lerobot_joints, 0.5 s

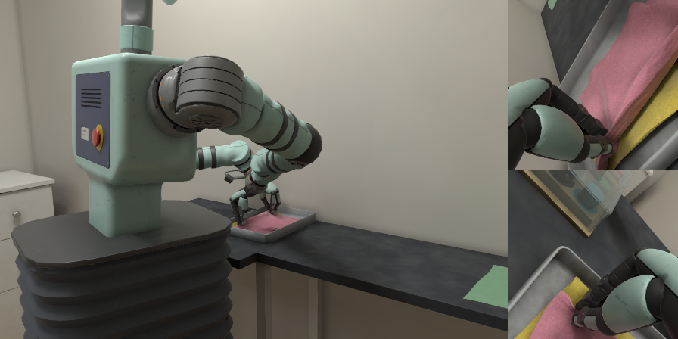R joints 76 1 -84 59 111 -49 -28, 386 199 30, 0 0 -100, -22 97 0, 0, tips 13 32 105, 16 42 105, 5 41 107. L joints 32 43 -26 82 92 -70 -39, 532 246 29, 20 6 -98, -33 94 -1, 0, tips 13 -34 105, 17 -44 106, 3 -40 105. Torso joints 284. Base. Camera -328 -924 429, 55 81 -18, 82 -57 -2
{"right_j1.pos": 76.0, "right_j2.pos": 1.2, "right_j3.pos": -84.2, "right_j4.pos": 59.5, "right_j5.pos": 110.6, "right_j6.pos": -49.4, "right_j7.pos": -28.3, "right_grip.pos": 0, "right_thumb_x.pos": 12.6, "right_thumb_y.pos": 31.5, "right_thumb_z.pos": 105.4, "right_index_x.pos": 16.1, "right_index_y.pos": 41.6, "right_index_z.pos": 105.2, "right_middle_x.pos": 4.7, "right_middle_y.pos": 41.0, "right_middle_z.pos": 106.6, "left_j1.pos": 32.1, "left_j2.pos": 42.8, "left_j3.pos": -25.6, "left_j4.pos": 82.4, "left_j5.pos": 92.2, "left_j6.pos": -69.9, "left_j7.pos": -39.1, "left_grip.pos": 0, "left_thumb_x.pos": 12.8, "left_thumb_y.pos": -34.0, "left_thumb_z.pos": 105.2, "left_index_x.pos": 16.7, "left_index_y.pos": -43.6, "left_index_z.pos": 105.9, "left_middle_x.pos": 3.4, "left_middle_y.pos": -40.0, "left_middle_z.pos": 104.8, "t1.pos": 284.5, "forward.pos": 0.0, "left.pos": 0.0, "turn_left.pos": 0.0}

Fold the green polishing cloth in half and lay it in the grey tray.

{"right_j1.pos": 76.0, "right_j2.pos": 1.3, "right_j3.pos": -84.3, "right_j4.pos": 59.6, "right_j5.pos": 110.5, "right_j6.pos": -49.3, "right_j7.pos": -28.2, "right_grip.pos": 20, "right_thumb_x.pos": 12.6, "right_thumb_y.pos": 25.6, "right_thumb_z.pos": 104.3, "right_index_x.pos": 18.0, "right_index_y.pos": 54.4, "right_index_z.pos": 105.2, "right_middle_x.pos": 3.3, "right_middle_y.pos": 53.3, "right_middle_z.pos": 104.6, "left_j1.pos": 32.2, "left_j2.pos": 42.8, "left_j3.pos": -25.6, "left_j4.pos": 82.3, "left_j5.pos": 92.3, "left_j6.pos": -70.0, "left_j7.pos": -39.2, "left_grip.pos": 20, "left_thumb_x.pos": 12.8, "left_thumb_y.pos": -24.6, "left_thumb_z.pos": 104.2, "left_index_x.pos": 17.9, "left_index_y.pos": -54.3, "left_index_z.pos": 105.0, "left_middle_x.pos": 3.3, "left_middle_y.pos": -53.5, "left_middle_z.pos": 105.6, "t1.pos": 284.5, "forward.pos": 0.0, "left.pos": 0.2, "turn_left.pos": 0.0}
